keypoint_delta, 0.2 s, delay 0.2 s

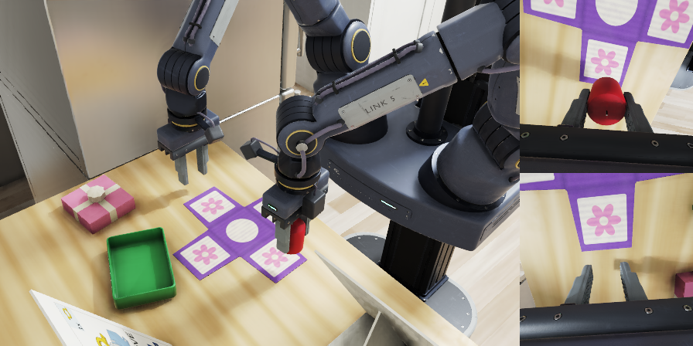R -122 700 814, 0 100 0, -74 0 -68, 36. L 63 673 623, 1 100 0, 66 0 75, 43. Base. Camera 749, 1 65 76, 100 -1 0

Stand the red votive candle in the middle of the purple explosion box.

R500500500 L434512565497501489500500509 B500500500
